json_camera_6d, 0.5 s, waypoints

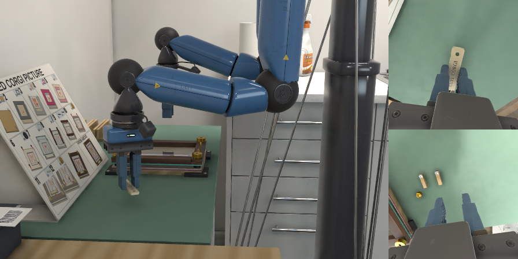R -81 -52 1631, 0 97 24, 9 -23 97, 30. L -139 111 1122, -1 97 22, 92 -8 38, 17. Base. Camera 418, 0 -97 -23
{"right": {"position": [-0.081, -0.052, 1.631], "rotation": [-0.996, -0.023, 0.088, 0.091, -0.235, 0.968], "gripper": 0.030}, "left": {"position": [-0.139, 0.111, 1.122], "rotation": [-0.389, -0.209, 0.897, 0.921, -0.082, 0.380], "gripper": 0.017}, "base": [0.000, 0.000, 0.000]}

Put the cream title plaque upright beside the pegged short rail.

{"right": {"position": [-0.081, -0.052, 1.631], "rotation": [-0.996, -0.024, 0.088, 0.091, -0.234, 0.968], "gripper": 0.030}, "left": {"position": [-0.046, 0.036, 1.282], "rotation": [-0.109, -0.225, 0.968, 0.994, -0.023, 0.106], "gripper": 0.009}, "base": [0.000, 0.000, 0.000]}
